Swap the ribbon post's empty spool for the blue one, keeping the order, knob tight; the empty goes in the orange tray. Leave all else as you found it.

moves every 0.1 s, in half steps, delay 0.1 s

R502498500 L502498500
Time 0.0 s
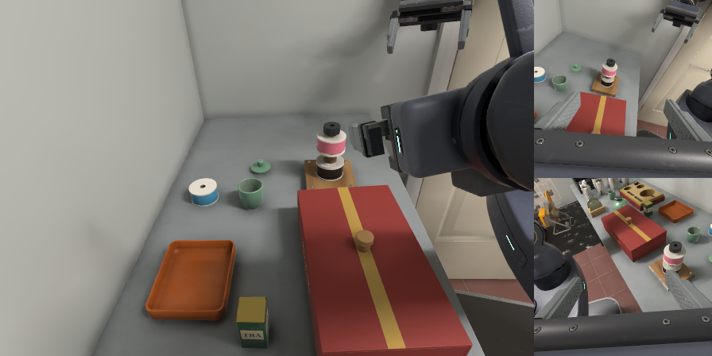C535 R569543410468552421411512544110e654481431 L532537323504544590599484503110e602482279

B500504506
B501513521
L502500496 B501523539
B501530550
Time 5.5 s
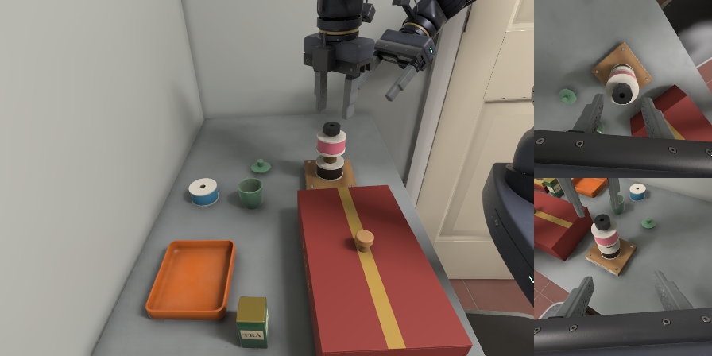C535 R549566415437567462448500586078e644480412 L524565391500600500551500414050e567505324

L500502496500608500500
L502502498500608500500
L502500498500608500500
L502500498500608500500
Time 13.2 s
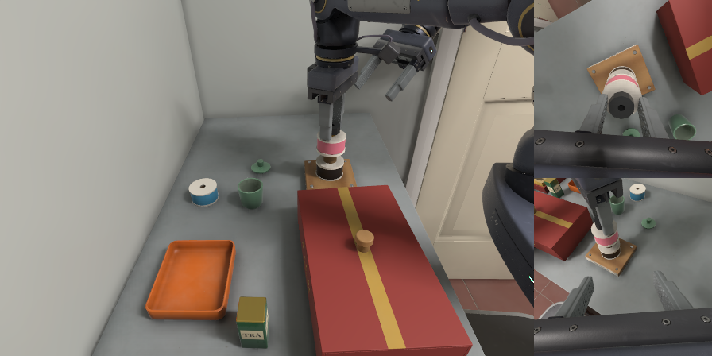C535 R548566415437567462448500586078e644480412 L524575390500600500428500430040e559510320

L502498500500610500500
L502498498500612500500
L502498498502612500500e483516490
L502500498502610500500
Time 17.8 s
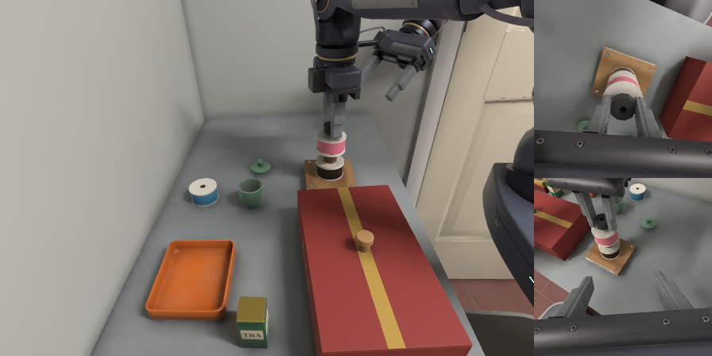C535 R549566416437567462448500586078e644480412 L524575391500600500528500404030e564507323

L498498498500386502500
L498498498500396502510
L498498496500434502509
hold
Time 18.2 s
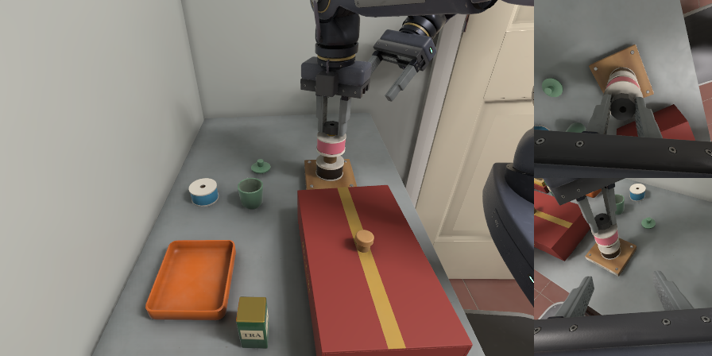C535 R549566416437567462448500586078e644480412 L524575391500600500589500454030e567505326

L498498496500496500500
L502498498500508500500
L504498498500548500500
L502498498500588502500
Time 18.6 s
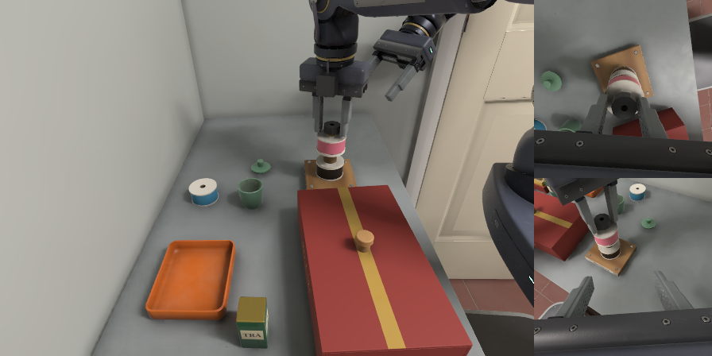C535 R548566415437567462448500586078e644480412 L524574391500600500582500443039e567505325

L502500498500608500500e479512488
L502500498500614500500
L502498498500612500500
L502498498500610500500
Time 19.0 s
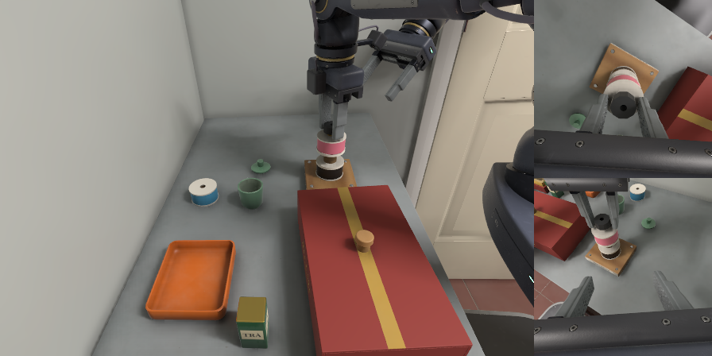C535 R548566415437567462448500586078e644480412 L524575390500600500515500401039e563507323

L502498498500612500500
L502498498500612500500
L502498498500614500500
L502500498500610500500e481518490
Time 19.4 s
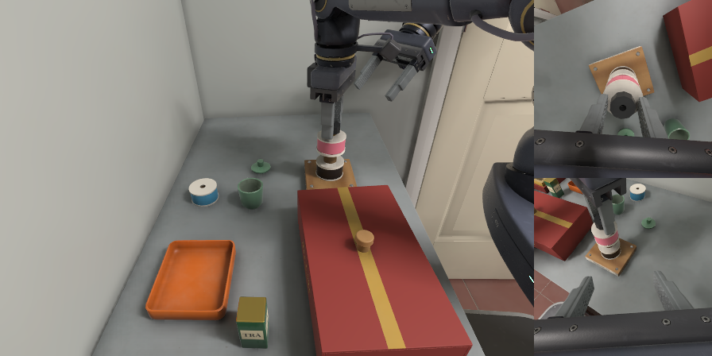C535 R549566415437567462448500586078e644480412 L524574390500600500437500422039e560510321

L502500498502614500500
L502498498502612500500
L502496498500610502500
L502498498500610502500
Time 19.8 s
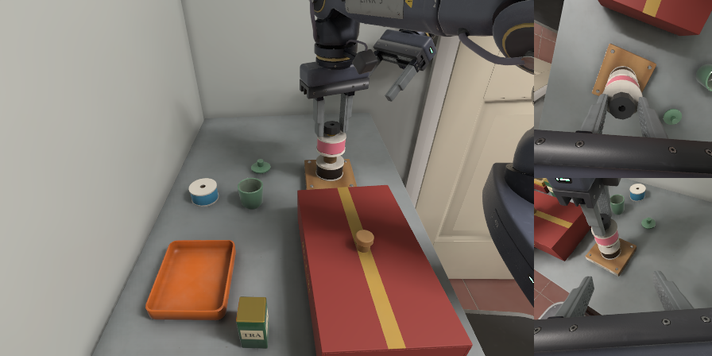C535 R549566415437567462448500586078e644480412 L524574390500600500400500495039e557512319

L502500500500612500500
L502500498500612500500
L502498498500610500500
L502498498500614500500e485518495
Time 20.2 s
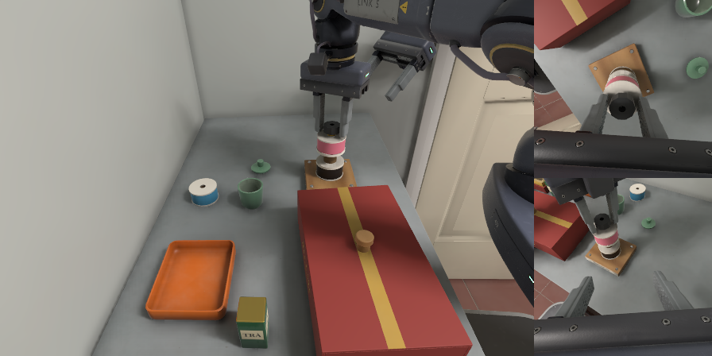C535 R549566415437567462448500586078e644480412 L524575390500600500423500563039e555514318

L502498498500612500500
L502500498500610500500
L502498498500612500500
L502498498500612500500
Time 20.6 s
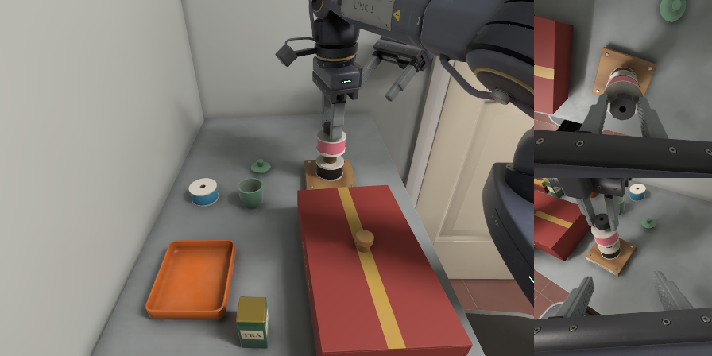C535 R549566415437567462448500586078e644480412 L524575391500600500495500600039e553518318

L502498498502610500500e487518495
L502500498502604500500
L502500498500566500500
hold
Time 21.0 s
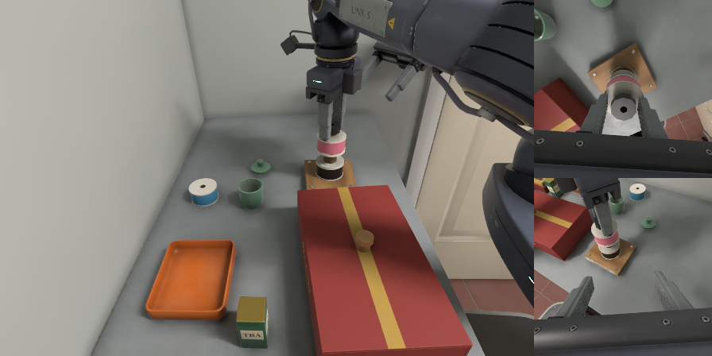C535 R548566415437567462448500586078e644481412 L524575390500600500566500575039e550521317

hold
L500498498500500500461
hold
L502498498
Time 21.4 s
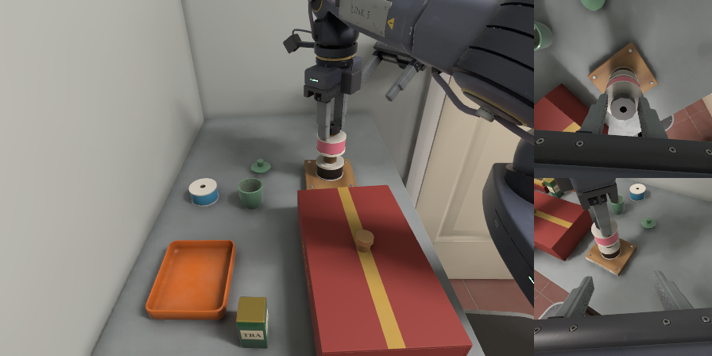C535 R549566415437567462448500586078e644481412 L524575391500600500570500572038e550521317

hold
hold
hold
L502498496500454502500
L502498496500406502500
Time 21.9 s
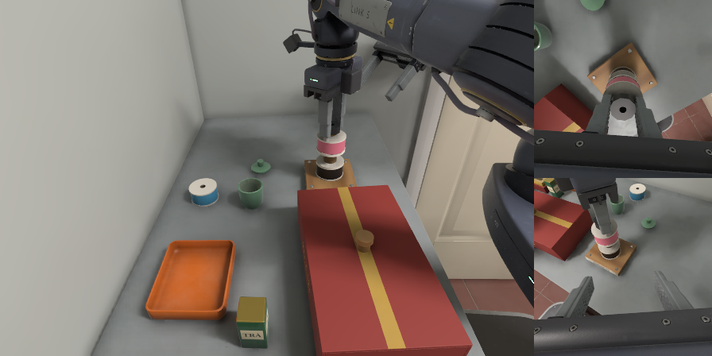C535 R549566415437567462448500586078e644481412 L524575391500600500560500580030e551520317

L502498498500390500500
L502498498500388500500e506492503
L502498498500386500500
L502498498500390500500
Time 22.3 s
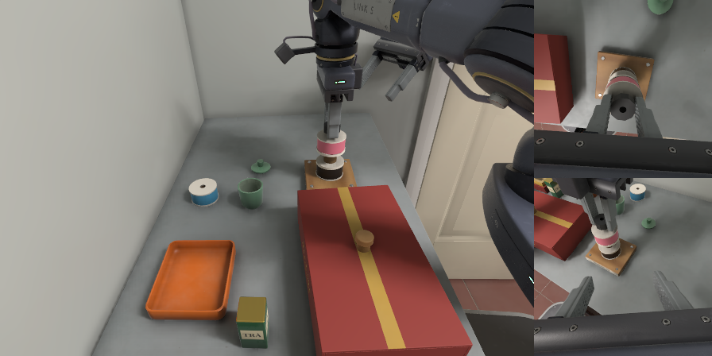C535 R549566415437567462448500586078e644480412 L524574390500600500481500598030e552518317

L502498498500386500500
L502498500500388500500
L502498500500386500500e509490507
L502498500500386500500
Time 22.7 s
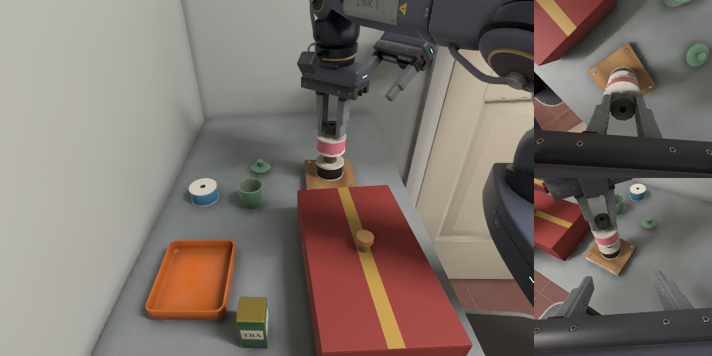C535 R549566415437567462448500586078e644480412 L524574390500600500414500551030e555514318

L502498500500388500500
L500498500500390500500
L500498500500390500500
L500498500500388500500e511494509
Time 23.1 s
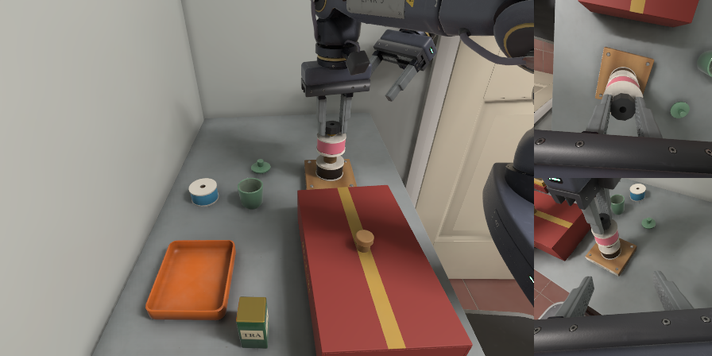C535 R549566415437567462448500586078e644480412 L524574390500600500402500481030e557512319

L500498500500388500500
L498498500500388500500
L498498500500386500500
L498498500500386500500
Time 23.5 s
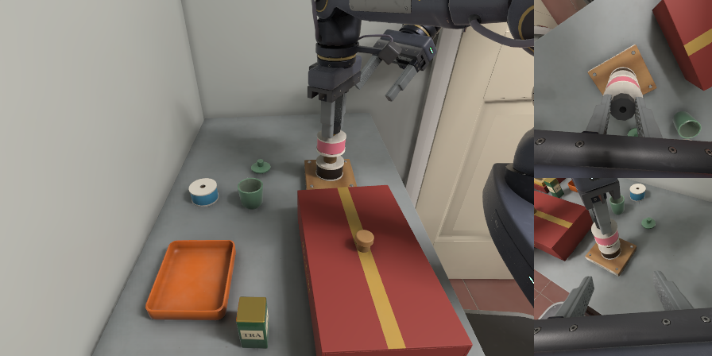C535 R549566415437567462448500586078e644481412 L524574390500600500449500414030e560510321

L498498500500388500500
L498498498500386500500e511492509
L498498498500386500500
L498498498500386500500
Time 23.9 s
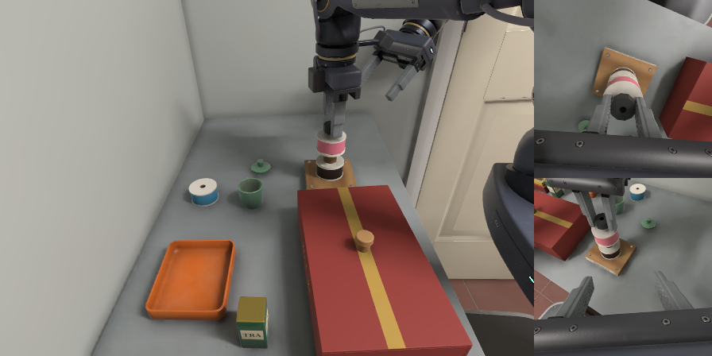C535 R549566415437567462448500586078e644480412 L524574391500600500539500408030e564507323

L498498498500388500500
L498498496498394500510
L498498496498432500509
hold
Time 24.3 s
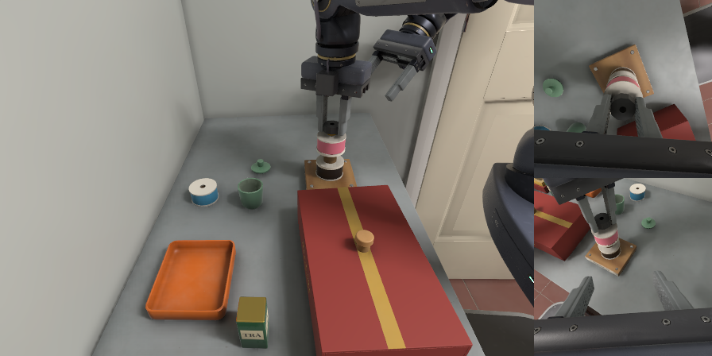C535 R549566416437567462448500586078e644480412 L524574391500600500589500455030e568505326

hold
hold
hold
L504498498500508500500
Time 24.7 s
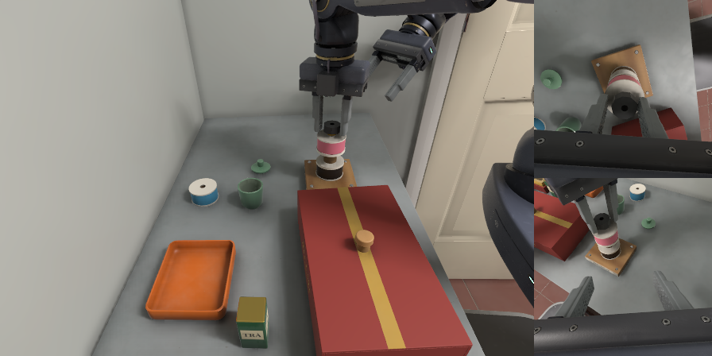C535 R548566415437567462448500586078e644480412 L524574390500600500590500456039e568505326

L502498498500546500500e487506491
L502498498500588500500
L502498498502608500500
L502498500502612500500
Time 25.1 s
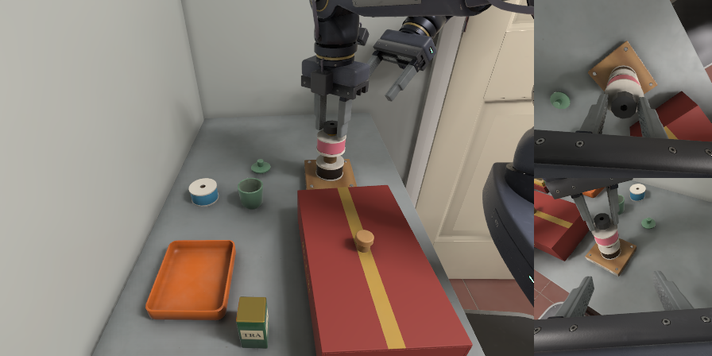C535 R548566415437567462448500586078e644480412 L524574390500600500563500422039e565506325

L502498498500614500500
L502500498500612500500
L502498498500610500500
L502498498500612500500
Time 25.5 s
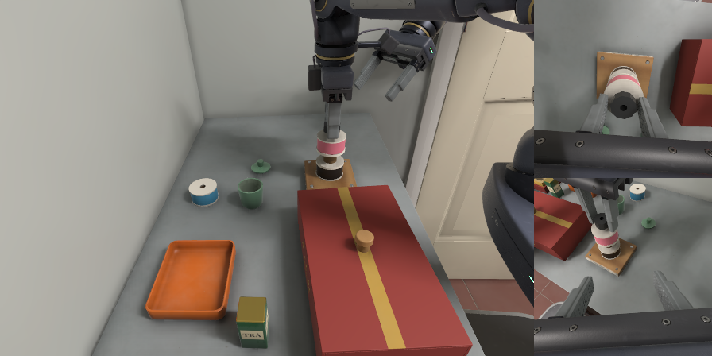C535 R549566415437567462448500586078e644480412 L524574390500600500474500403039e562508322

L502498498500614500500e481516490
L502500498500612500500
L502500498500612500500
L502498498502614500500
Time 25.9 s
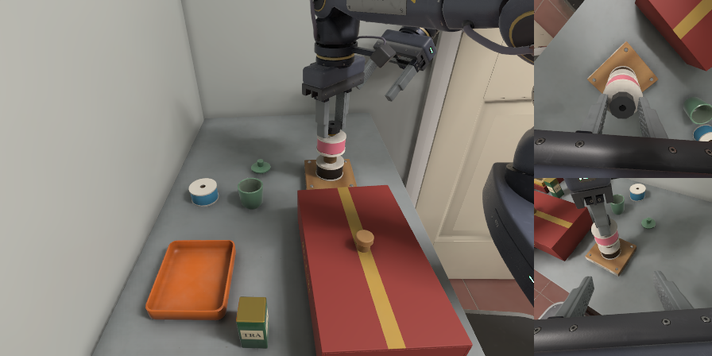C535 R548566415437567462448500586078e644480412 L524574391500600500416500446039e559511321

L502498498502610500500
L502498498500614500500
L502500498500612502500e483518496
L502500498500612500500
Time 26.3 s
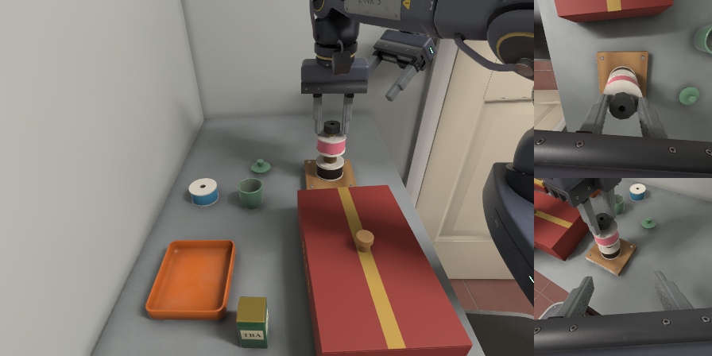C535 R549566415437567462448500586078e644480412 L524574391500600500407500536039e555514319

L502498498500612500500
L502496498500610500500
L502498498500614500500
L502500498502614500500
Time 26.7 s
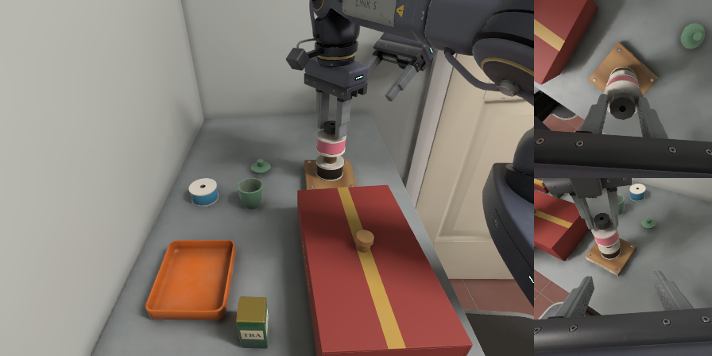C535 R549566415437567462448500586078e644480412 L524574390500600500454500589039e554516318

L502500498502614500500
L502498498500612500500e488518497
L502498498500612500500
L502500498500606500500
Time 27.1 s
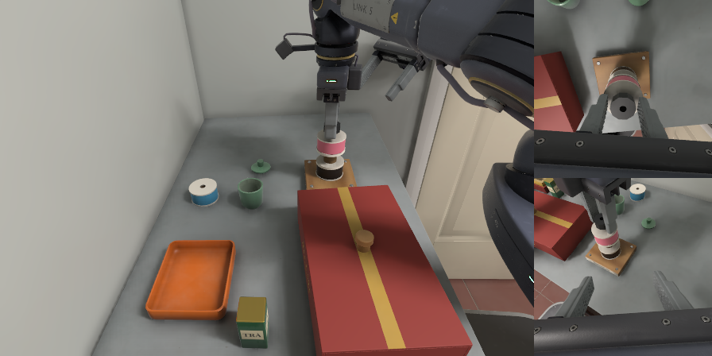C535 R549566415437567462448500586078e644480412 L524574391500600500536500593039e552519317

L502498498500566500500
L502498500502524500500
hold
L502498498500500502461
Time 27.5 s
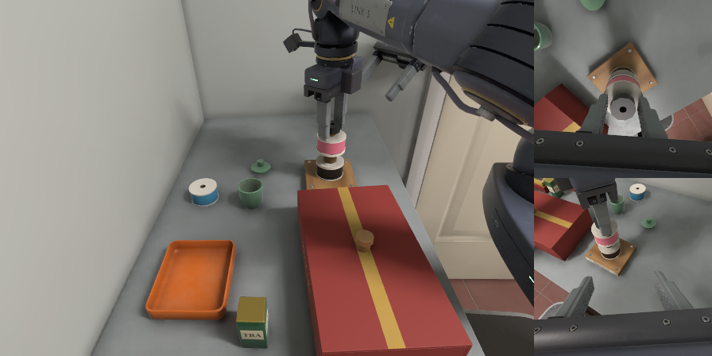C535 R549566415437567462448500586078e644480412 L524574391500600500570500572039e550521317

hold
hold
hold
hold
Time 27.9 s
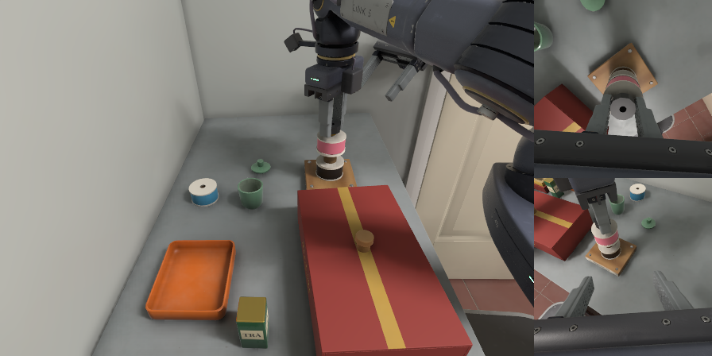C535 R549566415437567462448500586078e644480412 L524574391500600500570500572030e550520317

hold
L502498498500454500500
L502498498500410500500
L502498498500392500500e506494501
L502498498500394500500
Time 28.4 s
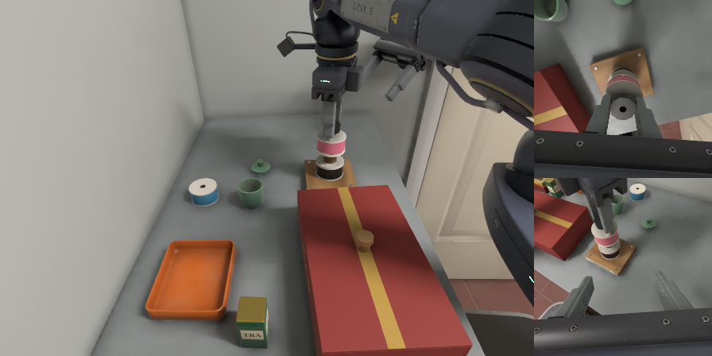C535 R549566415437567462448500586078e644480412 L524574391500600500525500597030e552519317

L502498498500390500500
L502498498500392500500
L502498498500392500500
L502498498500392500500
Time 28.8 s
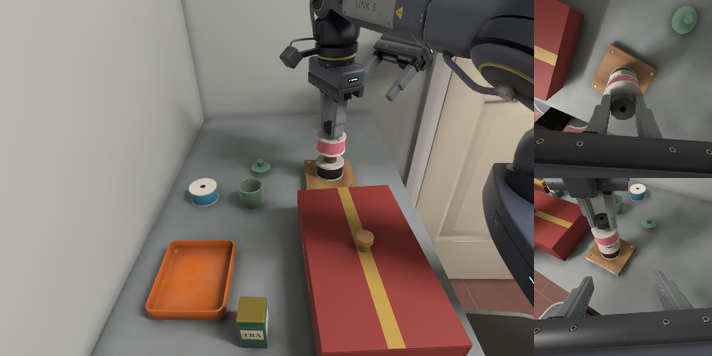C535 R549566415437567462448500586078e644480412 L524574390500600500446500584030e554516318

L502498500500392500500e507492505
L500498500500392500500
L500498500500392500500
L500498500500390500500
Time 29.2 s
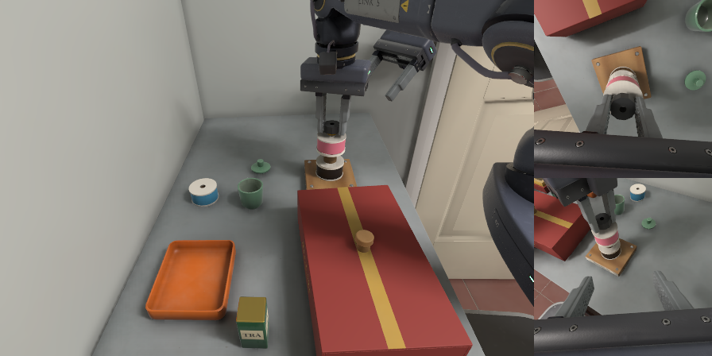C535 R549566415437567462448500586078e644480412 L524574390500600500402500521030e556513319

L500498500500390500500
L500498500500392500500
L500498500500390500500e511494507
L500498500500392500500
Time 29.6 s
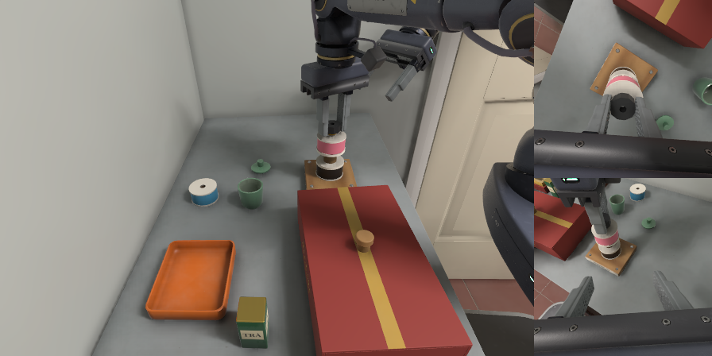C535 R549566415437567462448500586078e644480412 L524574390500600500418500443030e559511320

L500498500500392500500
L498498500500392500500
L498498498500392500500
L498498498500390500500
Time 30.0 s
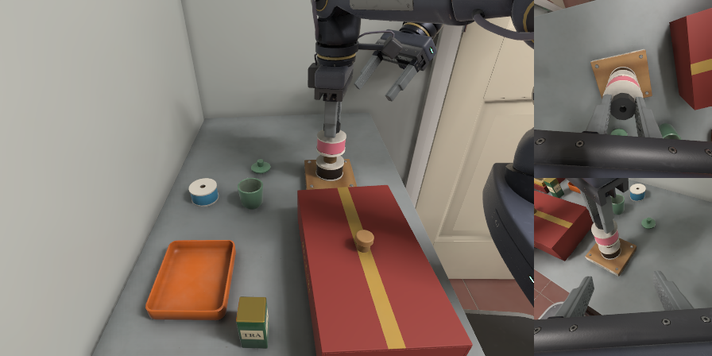C535 R549566415437567462448500586078e644480412 L524574390500600500485500401030e562508322

L498498498500392500500e511494509
L498498498500392500500
L498498498500392500500
L498498498500392500500
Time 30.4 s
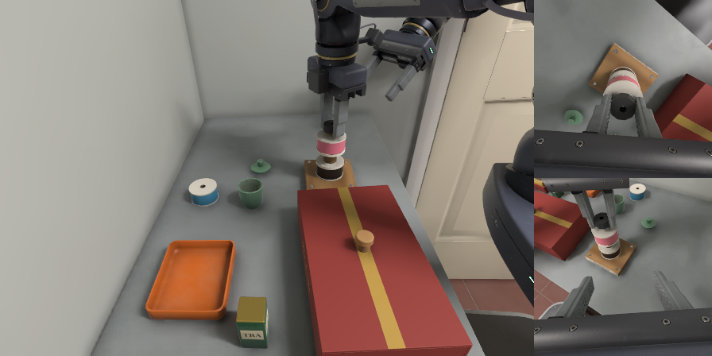C535 R549566415437567462448500586078e644480412 L524574391500600500552500415030e564507324

L498498498500390500500
L498498498500394500500
L500498498500390500500e511496511
L500498498500398500510
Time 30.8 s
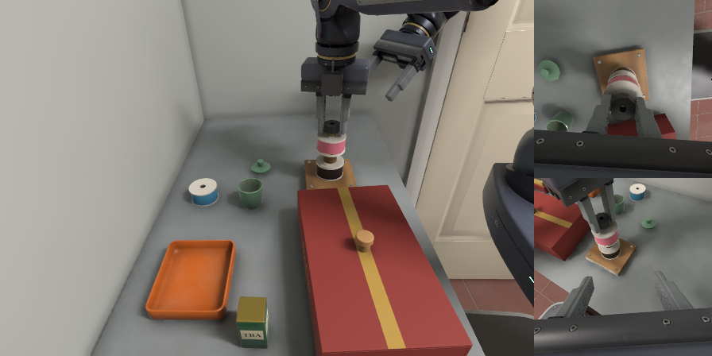C535 R549566416437567462448500586078e644480412 L524574391500600500599500489030e569505327

L500498496500436500500
L500498496500478500500
hold
hold
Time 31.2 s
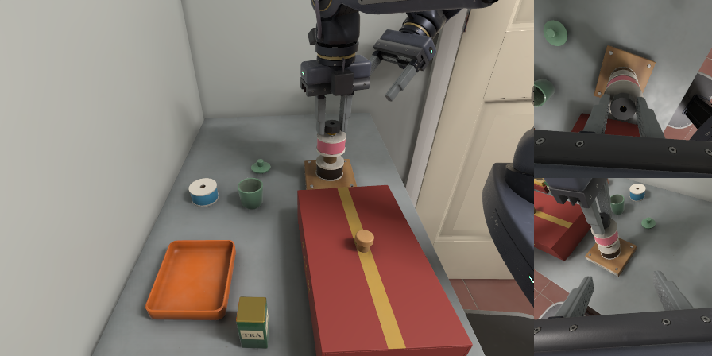C535 R548566416437567462448500586078e644480412 L524574391500600500598500517040e570504327

L502498498500500500500
L502498500500508500500
L502498500500544500500
L502500498500584500500
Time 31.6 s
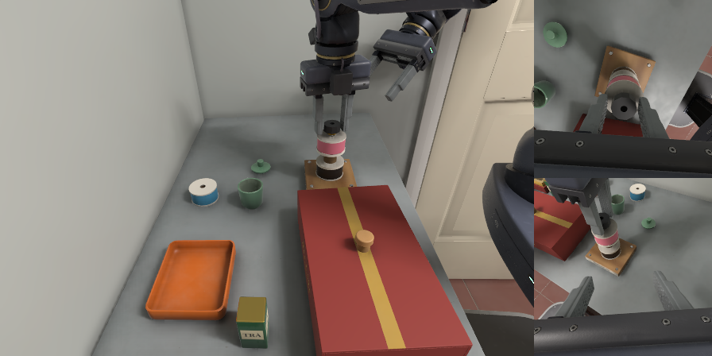C535 R549566415437567462448500586078e644480412 L524574391500600500600500504040e569505327

L502500496500604500500
L502498498500608500500
L502498498500610500500
L502498498500610500500e479512486
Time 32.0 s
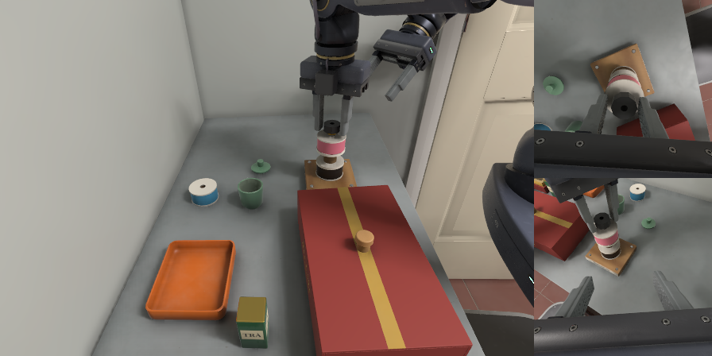C535 R549566415437567462448500586078e644480412 L524574391500600500579500439040e567506326

L502498498500608500500
L502498498500608500500
L502498498500608500500
L502500498500608500500
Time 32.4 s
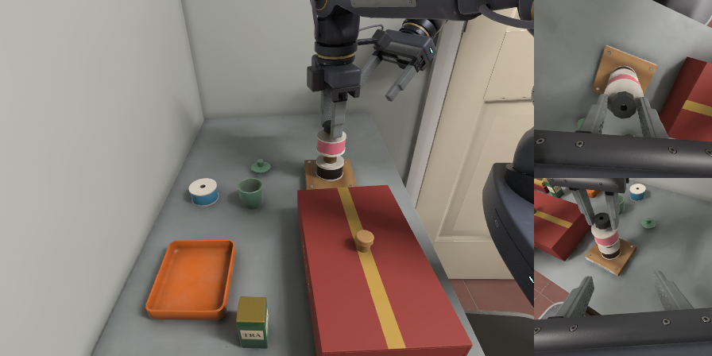C535 R549566415437567462448500586078e644480412 L524574391500600500501500400040e562508323

L502500498500608500500
L502498498500608500500
L502498498500610500500
L502498498500606500500e483516490
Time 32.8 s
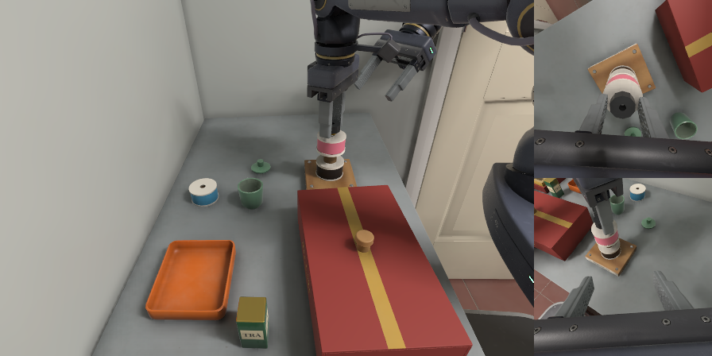C535 R549566415437567462448500586078e644480412 L524574391500600500436500423040e560510321

L502500498500608500500
L502500498500610500500
L504498498500610500500
L502498498500608500500
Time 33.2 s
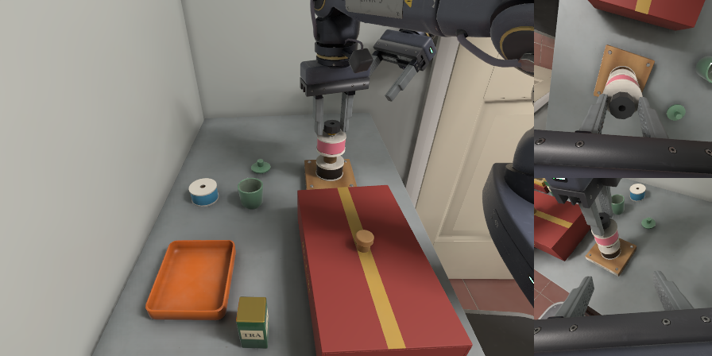C535 R549566415437567462448500586078e644480412 L524574391500600500400500494040e557512320

L502498498500608500500
L502498498502606500500
L502498498502608500500e483518492
L502498498500610500500
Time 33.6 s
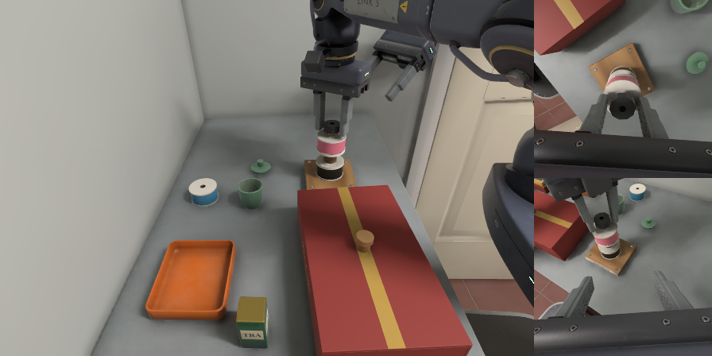C535 R549566415437567462448500586078e644480412 L524574390500600500426500567040e555515318

L502500498500610500500
L502500498500610500500
L502498498500610500500
L502498498500606500500
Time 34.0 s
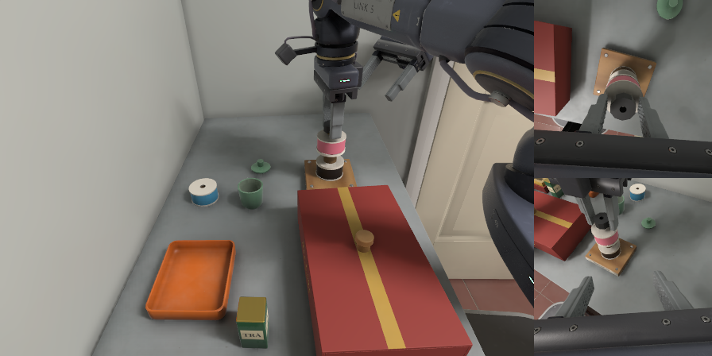C535 R549566415437567462448500586078e644480412 L524574390500600500508500600040e552518317

L502498498502608500500
L502498498502600500500e489516495
L502498498500562500500
L502500500500524500500
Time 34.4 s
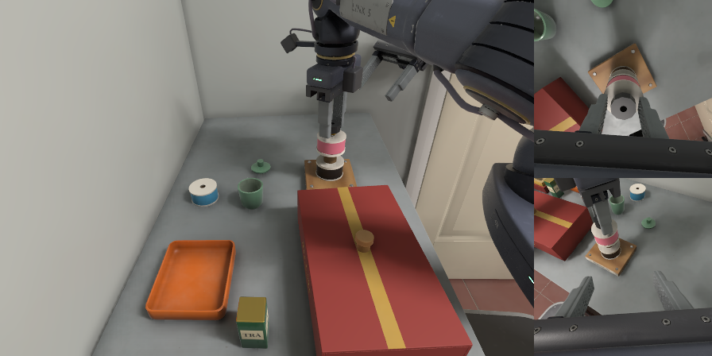C535 R549566415437567462448500586078e644481412 L524574390500600500568500573040e550521317

L502498500
L502498498500500502460
hold
hold
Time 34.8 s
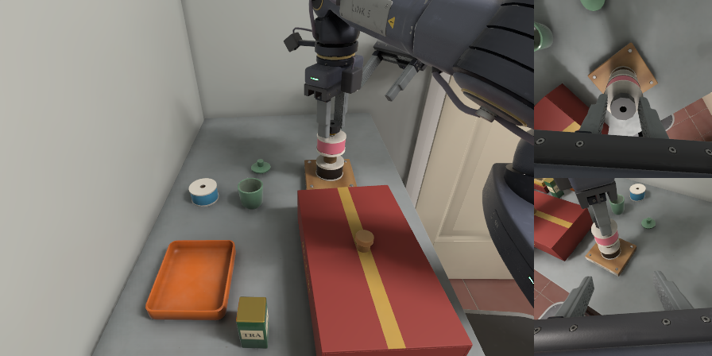C535 R549566415437567462448500586078e644481412 L524574390500600500570500571038e550521317

hold
hold
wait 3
L502498498500454500500
L502498498500410500500
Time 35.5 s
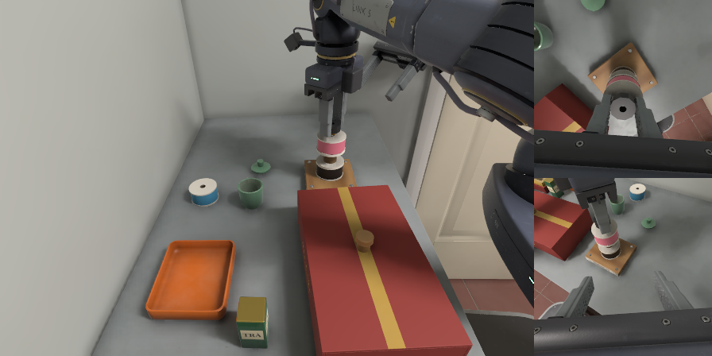C535 R549566415437567462448500586078e644481412 L524574391500600500570500572030e550521317

L502498498500394500500
L502498498500392500500e504492502
L502498498500394500500
L502498498500392500500
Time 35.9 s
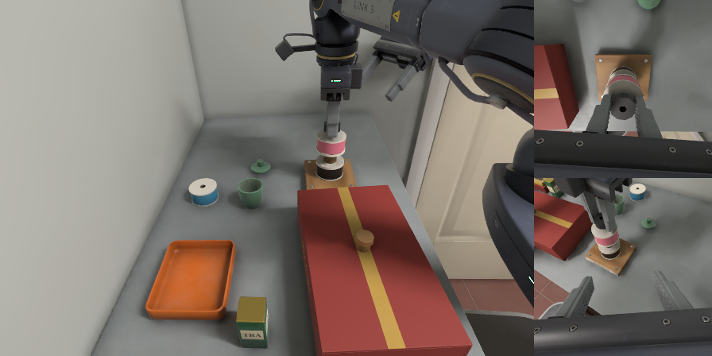C535 R549566415437567462448500586078e644480412 L524574390500600500504500600030e552518317

L502498498500390500500
L500498498500392500500
L500498498500394500500
L500498498500392502500e509492505
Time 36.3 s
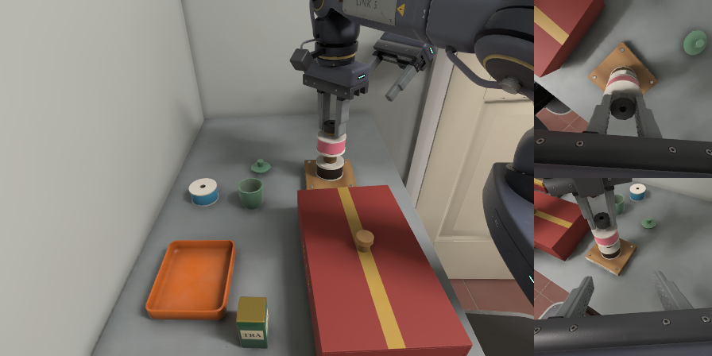C535 R549566415437567462448500586078e644480412 L524574390500600500431500572030e554515318

L500498500500392502500
L500498500500392500500
L500498500500394500500
L500498498500394502500
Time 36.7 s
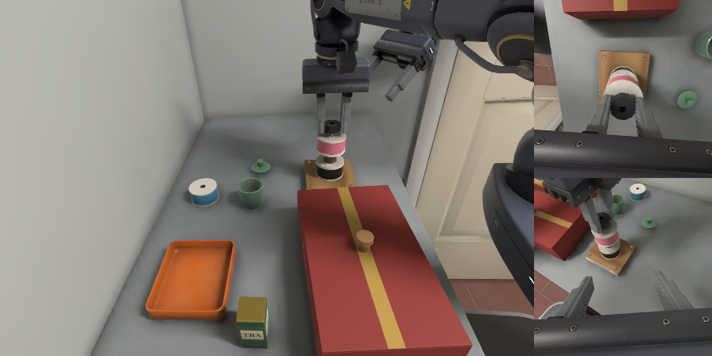C535 R549566415437567462448500586078e644481412 L524574390500600500400500490030e557512319

L500496498500392500500
L500496498500392500500e509492509
L500496498500390500500
L500496498500390500500
